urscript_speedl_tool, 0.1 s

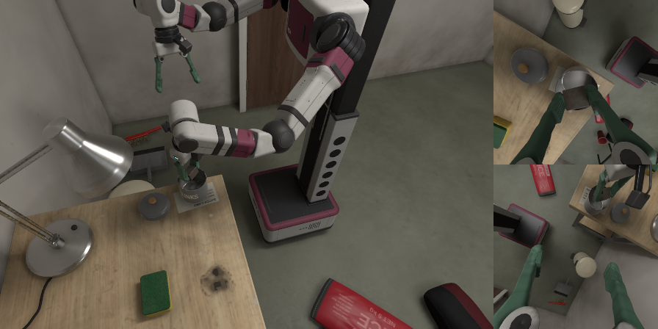R -195 553 745, 9 96 -27, -89 -5 -46, 100. L -158 698 539, -8 100 4, 49 0 87, 35. Camera 1690, 1 78 63, 100 -1 0

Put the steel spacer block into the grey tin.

speedl(in_tool([0.000, 0.000, 0.000, 0.00, 0.00, 0.00]), a=5) # right
rq_move(0) # right
speedl(in_tool([-0.008, -0.003, 0.120, -0.05, -0.09, 0.01]), a=5) # left
rq_move(254) # left
